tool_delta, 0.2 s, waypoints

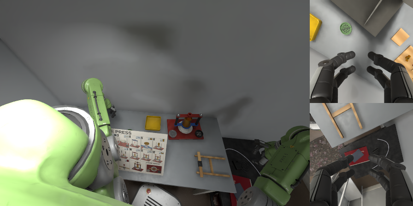R 542 669 177, 0 100 0, 48 0 88, 31, tips 18 -24 147, 18 23 147, -18 23 147, -18 -23 146. L -299 641 429, 0 100 1, -87 1 -49, 26, tips 19 21 146, 18 -21 147, -18 -21 147, -18 21 147. Base. Head 28 50. Camera 858, 0 77 64, 100 0 0

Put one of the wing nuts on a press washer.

R500500500500500500501t500500500i500501500m500500500r500500500 L479557510499500504501t500500500i500500500m500500500r500500500 B500500500 E499500
